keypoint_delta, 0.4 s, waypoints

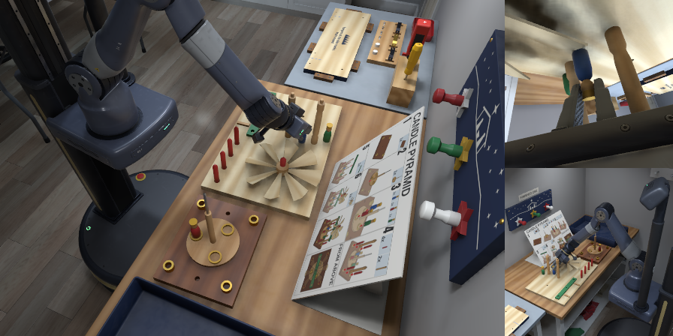R 146 695 728, 55 70 46, -63 -1 78, 17. Base. Camera 774, 0 77 64, 100 0 0

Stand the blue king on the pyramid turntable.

R482465493506499486522500478 B500500500
